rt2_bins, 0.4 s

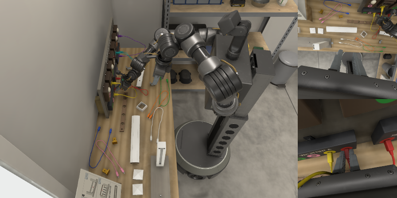R 727 -21 861, 64 11 -76, 18 -98 0, 12. L 407 249 1336, 21 0 -98, 0 -100 0, 26. Base. Camera 315 911 2101, 11 -58 -81, -98 -18 0

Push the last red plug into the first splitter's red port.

0 117 126 128 128 128 128 255 128 128 128 128 128 128 194 129 128 128
